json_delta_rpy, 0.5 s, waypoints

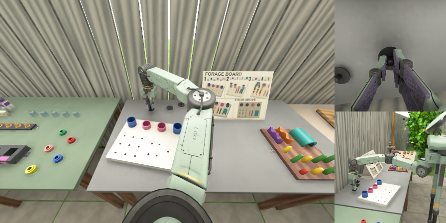R 843 112 50, 0 0 -100, 18 98 0, 11. Base. Head 0 42. Camera 240 0 554, 74 0 -68, 0 -100 0

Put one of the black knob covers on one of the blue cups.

{"arm": {"position": {"x": -98.9, "y": 66.8, "z": 65.1}, "rotation": {"roll": -0.1, "pitch": 0.1, "yaw": 0.0}, "grip": 0.00}, "head": {"pan": 0.1, "tilt": 0.0}}
